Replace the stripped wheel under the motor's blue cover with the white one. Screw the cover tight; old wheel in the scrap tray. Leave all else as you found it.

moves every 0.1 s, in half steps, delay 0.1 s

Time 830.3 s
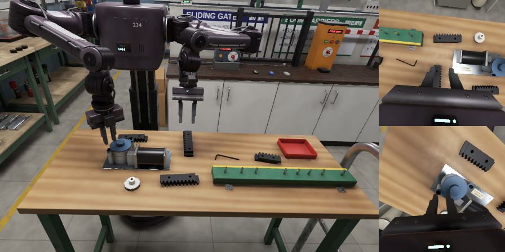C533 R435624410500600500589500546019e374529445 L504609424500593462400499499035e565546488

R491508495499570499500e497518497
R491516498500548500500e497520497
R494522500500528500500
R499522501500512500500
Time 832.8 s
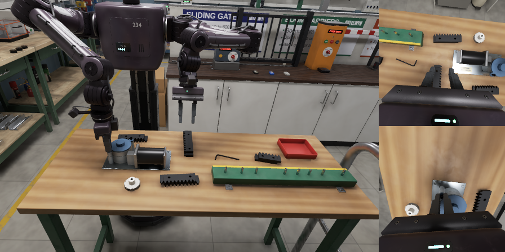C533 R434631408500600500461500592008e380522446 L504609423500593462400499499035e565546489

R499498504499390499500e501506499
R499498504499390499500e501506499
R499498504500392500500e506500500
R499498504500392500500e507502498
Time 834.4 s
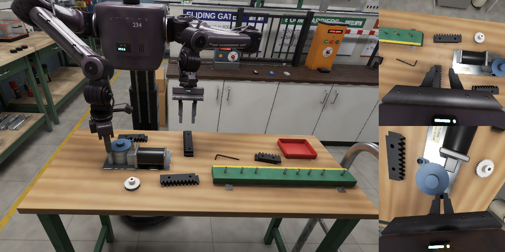C533 R434631408500600499547499412008e381521446 L504609424500593462400499499035e565546489

R497498503500418500500
R497498503500452500500
R497498503500490500500
R499498501500534500500
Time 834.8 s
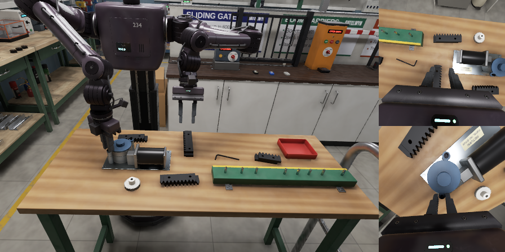C533 R434631409501600500582499443019e383517448 L504609424500593462400499499035e565546488

R499500501500568500500
R499500501500592500500
R497500503500604500500
R497498503500608500500
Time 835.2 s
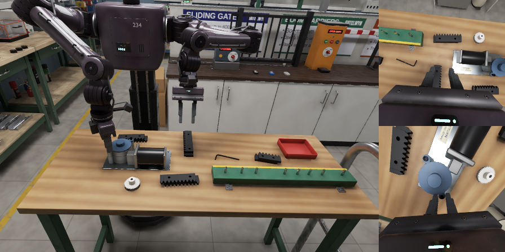C533 R434631408500600500541500409019e381521447 L504609424500593462400499499035e565546488

R497498503500608500500
R499498501500610500500
R499500501500610500500
R497500503500608500500
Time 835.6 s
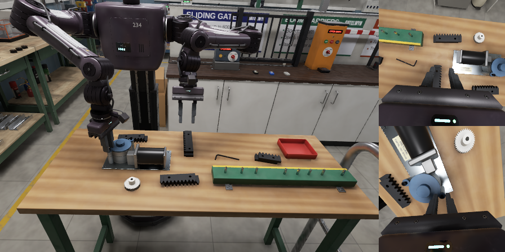C533 R434631408500600500451500413019e376530445 L504609424500593462400499499035e565546488

R497498503500608500500
R499498501500608500500
R499500501500608500500e499512499
R497500503499610499500e504506498
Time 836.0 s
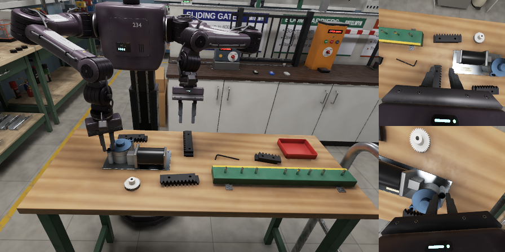C533 R434631408500600500405500467019e374535444 L504609424500593462400499499035e565546489

R499498504500610500500e503496500
R497498503500608500500e506498500
R499498501500608500500e506500500
R499498501500610500500e506498500
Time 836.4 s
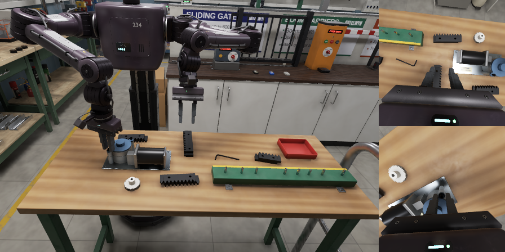C533 R434631408500600500412500548019e374535444 L504609424500593462400499499035e565546489

R497498503500608500500e504506498
R499498501500608500500e501506499
R497500503500610500500e504506498
R497500503500610500500e506498500
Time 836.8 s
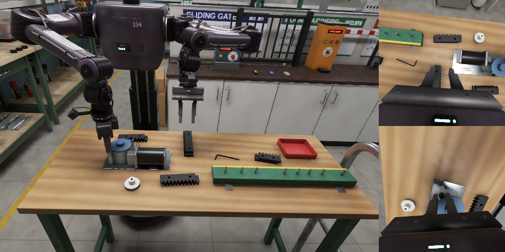C533 R434631408500600500476500597019e374535444 L504609424500593462400499499035e565546489

R497498503499610499500e503500500
R499498501500608500500e503500500
R499498501501610499500e506498500
R499498501501610499500e504506498
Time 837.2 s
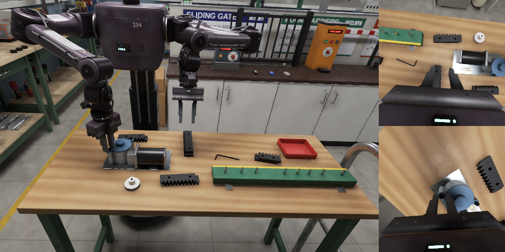C533 R434631408500600500556500583019e374535444 L504609424500593462400499499035e565546489

R497498503500606500481e501508499
R497500503500598500500
R497500503500582500500
R497498503499548499500e500506500
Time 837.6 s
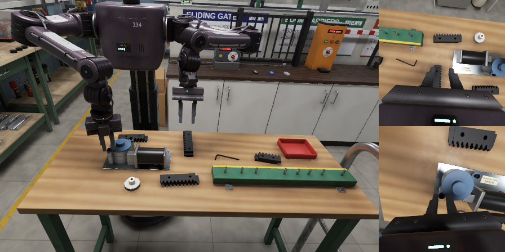C533 R434631408500600500598500521018e374536444 L504609424500593462400499499035e565546489

hold
R497498503500502500500
hold
hold
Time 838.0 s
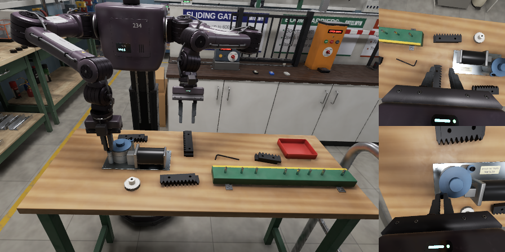C533 R434631408500600500600500507008e373537444 L504609424500593462400499499035e565546488

hold
R499498501500464500500
R499498501500428500500
R499498501500408500500
R499498501499396499500e513474501
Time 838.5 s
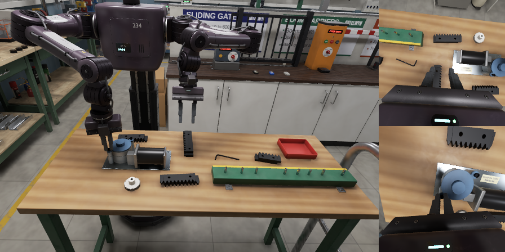C533 R434631408500600500594500533008e374536444 L504609424500593462400499499035e565546488

R499498501499392499500
R499498501499392501500
R500498503499390501500e521472503
R500498503500390500500
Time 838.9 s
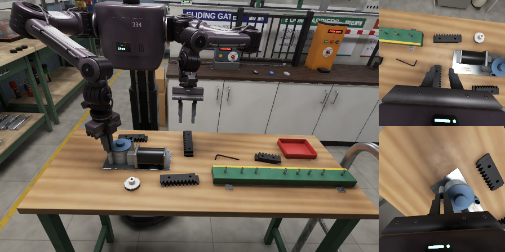C533 R434631408500600500542500591008e376530445 L504609424500593462400499499035e565546489

R500498503500390500500
R499498504499390499500e521470506
R499498504499392499500e516482504
R499498504500392500500e506500500
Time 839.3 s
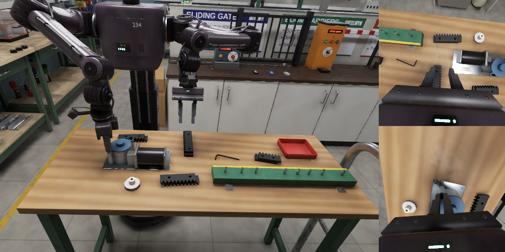C533 R434631408500600500451501587008e380522446 L504609423500593462400499499035e565546489

R499498504500392500500
R499498504500390500500e506500500
R499498504500390500500e500508497
R499498504500392500500e501504499
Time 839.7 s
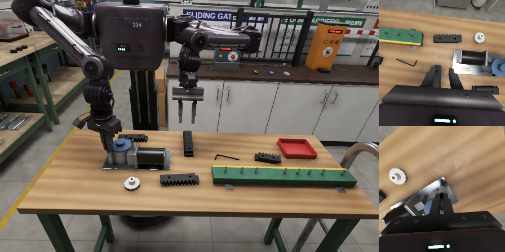C533 R434631408500600500403500523008e380522446 L504609423500593462400499499035e565546489

R499498504500392500500e504504498
R499498504500392500500e500510497
R499498504500392500500e500508497
R499498504500392500500e506500500
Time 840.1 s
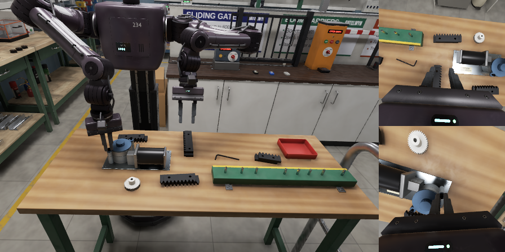C533 R434631408500600499418500443008e380522446 L504609423500593462400499499035e565546489

R499498504500390500500e506500500
R497498503500390500500e504504498
R497498503500392500500e504504498
R497498503500392500500e504504498
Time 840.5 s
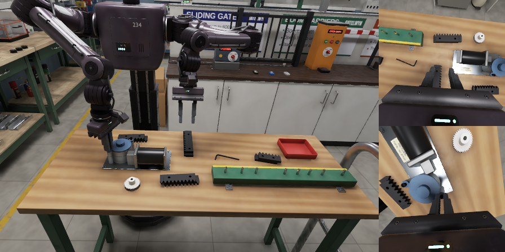C533 R434631408500600499487499401008e381521446 L504609424500593462400499499035e565546489

R497498503500392500500e504506498
R497498503500394500511
R497498503500402500500
R497498503499418501500
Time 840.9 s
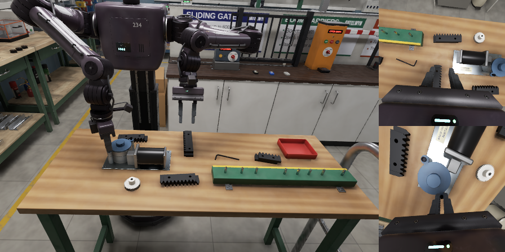C533 R434631408501600500555499417008e381520447 L504609424500593462400499499035e565546489

R497498503499452501500
R497498503500490500500
R499498501500532500500
R499500501500568500500
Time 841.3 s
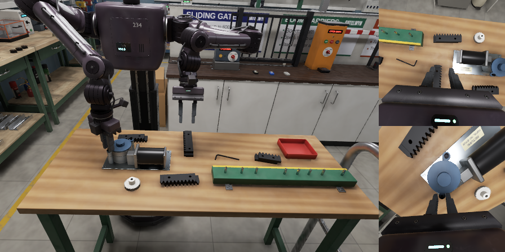C533 R434630409500600499582500443019e383517448 L504609424500593462400499499035e565546488

R496500502500592500500
R496500502501604499500
R499498501500608500500
R497498503500608500500
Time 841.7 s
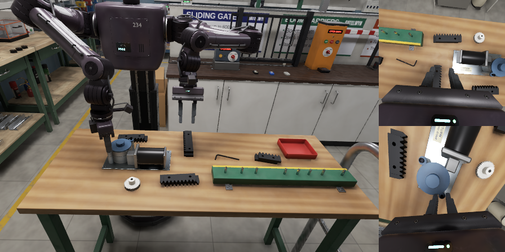C533 R434631408500600500531500405019e380523446 L504609424500593462400499499035e565546488

R499498504499610499500
R499500501499610499500
R499500501500608500500
R497498503500608500500
